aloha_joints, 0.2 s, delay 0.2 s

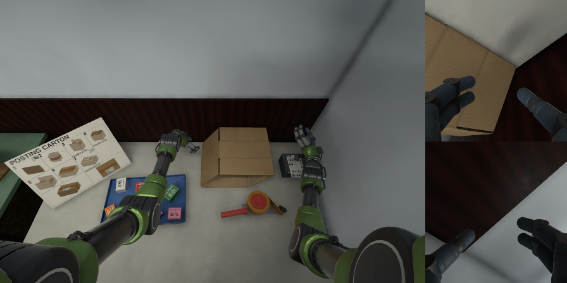R joints 26 11 59 -18 11 -39, 694 -426 272, 96 17 24, -28 80 53, 55, tips 0 -37 145, 12 35 147, -12 36 146. L joints -5 23 54 -2 -26 -130, 709 106 133, 28 -48 -83, 86 51 -1, 55, tips 0 37 145, 12 -35 146, -12 -35 147. Torso joints 784. Base. Head 0 55. Camera 107 -1 1019, 57 0 -82, 0 -100 0
[-0.084, 0.397, 0.941, -0.043, -0.458, -2.274, 0.43, 0.000, 0.037, 0.145, 0.012, -0.035, 0.146, -0.012, -0.035, 0.147, 0.458, 0.199, 1.036, -0.310, 0.191, -0.678, 0.44, 0.000, -0.037, 0.145, 0.012, 0.035, 0.147, -0.012, 0.036, 0.146, 0.784, 0.000, 0.000, 0.000, 0.001, 0.960]

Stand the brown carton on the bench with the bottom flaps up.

[-0.116, 0.319, 0.950, -0.262, -0.178, -2.165, 0.43, 0.000, 0.037, 0.145, 0.012, -0.035, 0.146, -0.012, -0.035, 0.146, 0.502, 0.205, 1.001, -0.509, 0.359, -1.056, 0.44, 0.000, -0.037, 0.145, 0.012, 0.035, 0.147, -0.012, 0.036, 0.146, 0.784, 0.000, 0.000, 0.000, 0.003, 0.960]
